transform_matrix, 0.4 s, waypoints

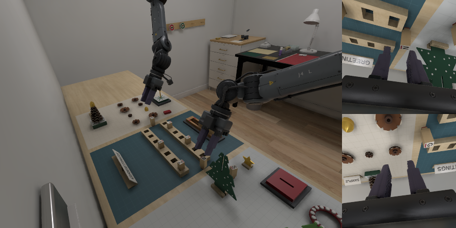R 391 -323 107, 57 4 -82, -7 100 0, 33. L 379 82 78, 56 5 -83, -10 100 0, 33. Base. Camera 697 416 505, -44 -73 -52, -83 55 -7
right matrix: -0.818 -0.069 0.572 0.391 -0.054 0.998 0.044 -0.323 -0.573 0.005 -0.819 0.107; gripper: 0.033
left matrix: -0.823 -0.100 0.559 0.379 -0.085 0.995 0.053 0.082 -0.562 -0.004 -0.827 0.078; gripper: 0.033
base: 0.000 0.000 0.000

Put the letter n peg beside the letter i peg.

right matrix: -0.818 -0.069 0.571 0.390 -0.054 0.998 0.044 -0.323 -0.573 0.005 -0.819 0.107
left matrix: -0.809 -0.208 0.549 0.387 -0.171 0.978 0.118 0.093 -0.562 0.002 -0.827 0.076
